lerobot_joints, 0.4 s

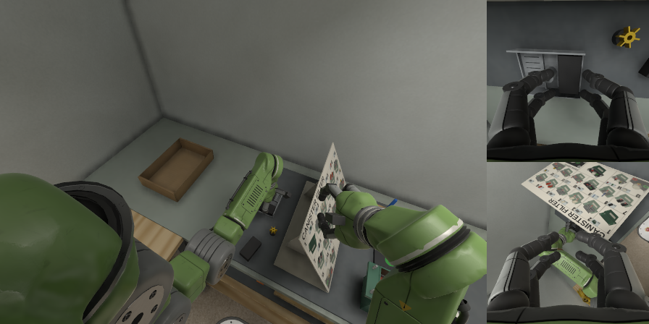R joints -28 -43 88 106 122 145 -53, 408 -23 1200, 57 30 -77, -71 -29 -64, 25, tips 18 -20 147, 18 20 146, -18 20 147, -18 -20 147. L joints -4 -1 47 54 141 115 145, 556 170 866, 10 0 -99, -99 0 -10, 43, tips 18 30 147, 18 -30 147, -18 -29 147, -18 29 147. Torso joints 774. Base. Camera 103 36 1620, 60 31 -74, 46 -89 0
{"right_j1.pos": -28.3, "right_j2.pos": -42.8, "right_j3.pos": 87.9, "right_j4.pos": 106.1, "right_j5.pos": 122.1, "right_j6.pos": 144.8, "right_j7.pos": -53.0, "right_grip.pos": 20, "right_thumb_x.pos": 18.4, "right_thumb_y.pos": -20.3, "right_thumb_z.pos": 146.5, "right_index_x.pos": 18.4, "right_index_y.pos": 20.4, "right_index_z.pos": 146.5, "right_middle_x.pos": -18.4, "right_middle_y.pos": 20.5, "right_middle_z.pos": 147.0, "right_ring_x.pos": -18.4, "right_ring_y.pos": -20.4, "right_ring_z.pos": 146.5, "left_j1.pos": -3.6, "left_j2.pos": -1.1, "left_j3.pos": 46.8, "left_j4.pos": 54.1, "left_j5.pos": 141.4, "left_j6.pos": 115.0, "left_j7.pos": 145.4, "left_grip.pos": 34, "left_thumb_x.pos": 18.4, "left_thumb_y.pos": 29.7, "left_thumb_z.pos": 146.8, "left_index_x.pos": 18.4, "left_index_y.pos": -29.5, "left_index_z.pos": 146.7, "left_middle_x.pos": -18.4, "left_middle_y.pos": -29.0, "left_middle_z.pos": 146.6, "left_ring_x.pos": -18.4, "left_ring_y.pos": 29.0, "left_ring_z.pos": 146.6, "t1.pos": 774.2, "forward.pos": 0.0, "left.pos": 0.0, "turn_left.pos": 0.0}

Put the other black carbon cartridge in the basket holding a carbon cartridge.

{"right_j1.pos": -28.3, "right_j2.pos": -42.9, "right_j3.pos": 87.9, "right_j4.pos": 106.2, "right_j5.pos": 122.1, "right_j6.pos": 144.8, "right_j7.pos": -53.0, "right_grip.pos": 20, "right_thumb_x.pos": 18.4, "right_thumb_y.pos": -20.3, "right_thumb_z.pos": 146.6, "right_index_x.pos": 18.4, "right_index_y.pos": 20.3, "right_index_z.pos": 146.5, "right_middle_x.pos": -18.4, "right_middle_y.pos": 20.6, "right_middle_z.pos": 146.9, "right_ring_x.pos": -18.4, "right_ring_y.pos": -20.2, "right_ring_z.pos": 146.7, "left_j1.pos": -4.4, "left_j2.pos": -9.0, "left_j3.pos": 57.9, "left_j4.pos": 56.4, "left_j5.pos": 135.2, "left_j6.pos": 125.4, "left_j7.pos": 122.9, "left_grip.pos": 44, "left_thumb_x.pos": 18.4, "left_thumb_y.pos": 35.7, "left_thumb_z.pos": 146.8, "left_index_x.pos": 18.4, "left_index_y.pos": -35.5, "left_index_z.pos": 146.7, "left_middle_x.pos": -18.4, "left_middle_y.pos": -36.0, "left_middle_z.pos": 146.6, "left_ring_x.pos": -18.4, "left_ring_y.pos": 36.0, "left_ring_z.pos": 146.6, "t1.pos": 774.2, "forward.pos": 0.0, "left.pos": 0.0, "turn_left.pos": 0.0}
